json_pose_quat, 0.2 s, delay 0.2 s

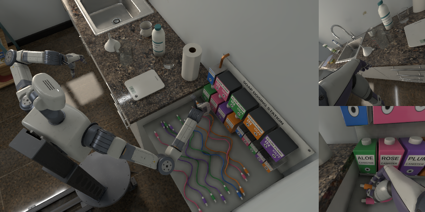R 623 -509 39, 39 48 -78, 71 -70 -7, 3, tips 14 32 124, 16 58 126, 6 44 69, -10 40 61, -21 40 55. L 400 200 271, 0 0 -100, -100 0 0, 96, tips 15 12 123, 21 -106 124, 4 -106 125, -13 -107 122, -28 -104 102. Base. Camera -152 -688 1375, 42 26 -87, 47 -88 -4
{"right": {"position": [0.623, -0.509, 0.039], "rotation": [0.159, -0.874, -0.356, -0.290], "gripper": 0.003, "thumb": [0.014, 0.032, 0.124], "index": [0.016, 0.058, 0.126], "middle": [0.006, 0.044, 0.069], "ring": [-0.010, 0.040, 0.061], "little": [-0.021, 0.040, 0.055]}, "left": {"position": [0.400, 0.200, 0.271], "rotation": [0.001, 0.707, -0.707, 0.000], "gripper": 0.096, "thumb": [0.015, 0.012, 0.123], "index": [0.021, -0.106, 0.124], "middle": [0.004, -0.106, 0.125], "ring": [-0.013, -0.107, 0.122], "little": [-0.028, -0.104, 0.102]}, "base": [0.000, 0.000, 0.000]}

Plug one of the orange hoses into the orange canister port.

{"right": {"position": [0.591, -0.544, 0.039], "rotation": [0.157, -0.924, -0.140, -0.320], "gripper": 0.000, "thumb": [0.017, 0.042, 0.122], "index": [0.017, 0.048, 0.122], "middle": [0.006, 0.044, 0.064], "ring": [-0.010, 0.041, 0.057], "little": [-0.021, 0.041, 0.052]}}
